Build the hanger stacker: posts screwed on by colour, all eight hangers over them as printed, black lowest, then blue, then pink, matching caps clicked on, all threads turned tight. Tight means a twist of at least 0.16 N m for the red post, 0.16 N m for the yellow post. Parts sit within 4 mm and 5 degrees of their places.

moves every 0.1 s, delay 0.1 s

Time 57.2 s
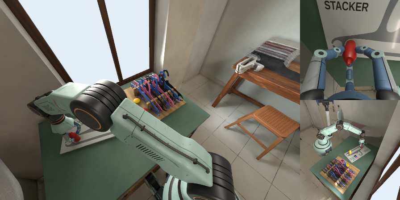C549 R391647315496600492599503490033t500476646i520512646m478511647e470551294

R499501500501453500500
R499500500501445500500t500499500i502501500m499501500
R499500500501444500500t500499500i502501500m499501500
R500500500500445500500m499501500
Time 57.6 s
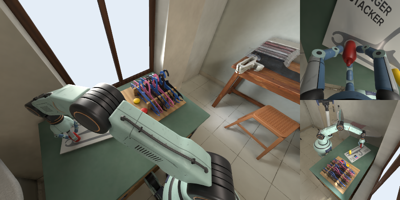C549 R390648315501600493587503549039t500472646i523513646m476513646e468554294

R500500500500444501500
R499500499501445501500m500501500
R499500499501444501500i501500500
R500500500501445501500
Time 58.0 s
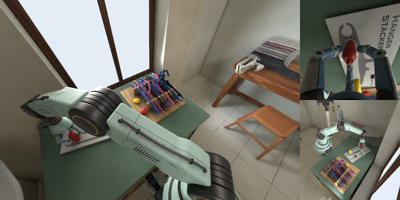C549 R390648315505600496522503597041t500471646i524514646m475514646e466556293

R500500499500445501500
R500500499500444501500
R500500499500444501500
R500500500500445500500
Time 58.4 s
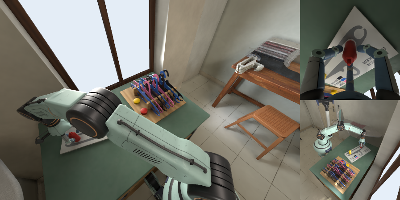C549 R390648315505600500442503582041t500471646i525514646m475514646e466555291

R500500500500446500500
R500500500500445501500
R501500500499444501500
R501500500499444500500
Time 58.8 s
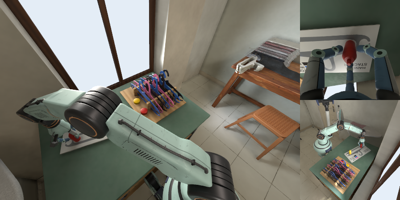C549 R390648315503600503401502513041t500471646i525514646m475514646e467553291

R500500500500444500500
R500500500500445500500
R500500500499445500500
R501500500499444499500
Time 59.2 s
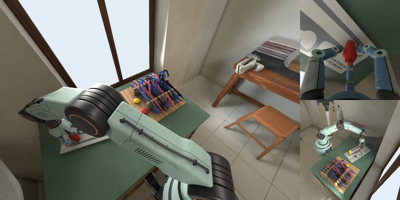C549 R390648315500600503424502435041t500471646i525514646m475514646e468551291

R501500500500445499500
R500500500500445500500
R500501500500445500500
R500501500500444499500
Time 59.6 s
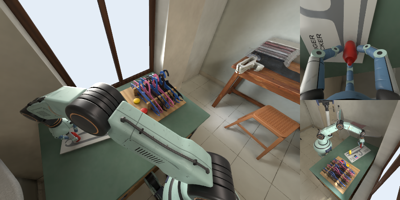C549 R391648315499600501498501400041t500471646i525514646m475514646e468551291

R500500500500444499500
R500500500500444499500
R500500500501449500500
R499500500500468500500
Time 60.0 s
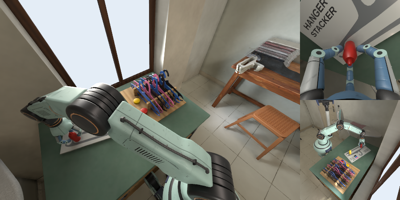C549 R391648315500600500573500432041t500471646i525514646m475514646e468552292

R499499500500489500500
hold
hold
R500500500500502500500t500504500i496498500m504498500
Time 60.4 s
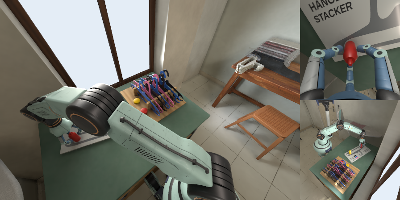C549 R390648315500600500590500455041t500471646i525514646m475514646e468552292

R500500500500503500500
R500500500500503500500t500504500m504498500
R500500500500507500500t500504500i496498500m504498500
R500500500500525500500t500504500i500501500m499500500
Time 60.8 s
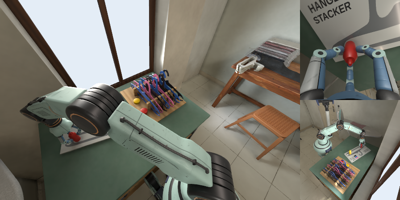C549 R390648315500600500588500452035t500475646i522513646m478513647e468552292

R500500500500545500500t500501500i498499499m502498499
R500500500500553500500t500505498i492496497m508494496
R500500500500555500500t500509496i486492494m514491494
R500500500500556500500t500511495i484492493m515491493
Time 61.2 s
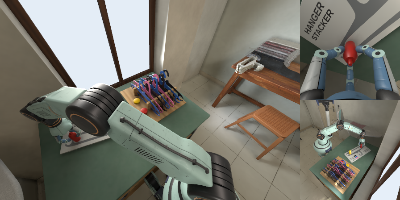C549 R390648315500600501549500413033t500476647i522512646m479512646e468552292

R500500500499555500500
R500500500499555500500i485494493
R500500500500555500500
R500500500500555500500
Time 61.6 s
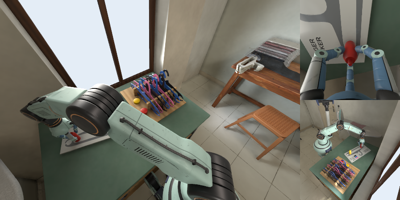C549 R390648315501600500468500405030t500477646i521511646m480512646e468552292

R500500500500556500500
R500500500499555500500
R500500500499555500500
R500500500500555500500
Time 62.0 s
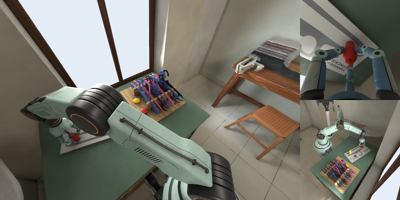C549 R391648315501600500408500460030t500477646i521511646m480512646e468552292

R500500500500555499500
R499500500499555500500
R500500500500555500500
R500500500500556500500
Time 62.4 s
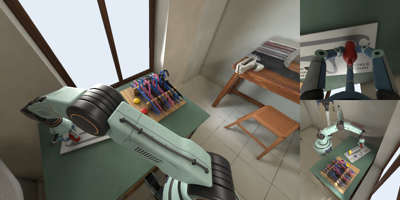C549 R390648315501600499409501541030t500477646i521511646m480512646e468552292

R500500500500556500500
R500500501500555500500
R500500501500556500500i485495494m513491494
R500500500500556500500
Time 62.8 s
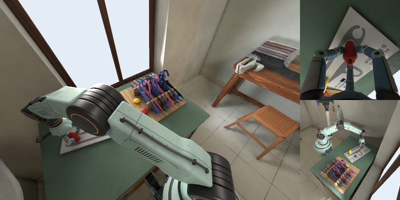C549 R391648315500600500469501595030t500477646i521511646m480512646e468552292

R500500500500555500500
R500500501500556500500
R500500501500556501500
R500500500500555501500
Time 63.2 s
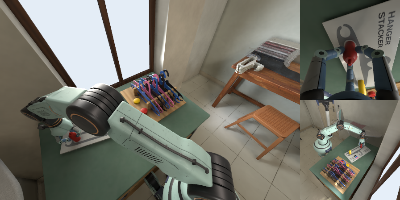C549 R391648315500600500551500586030t500477646i520511646m480511646e468552292

R500500500500555500500
R500500500500555500500
R500500500500552500500
R500500500500532500500
